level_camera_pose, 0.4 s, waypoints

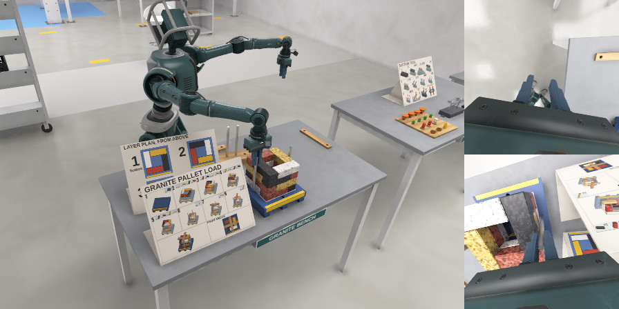R 143 813 1166, 2 100 -1, -84 1 -54, 11. L 360 761 2068, 0 100 0, 30 0 -96, 32. Base. Camera 1034, 3 56 83, 100 -5 0
R536703542502600499416501446011 L590690767500600500530500404032 B500500500

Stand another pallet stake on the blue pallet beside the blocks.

R536704542502600499416501446000
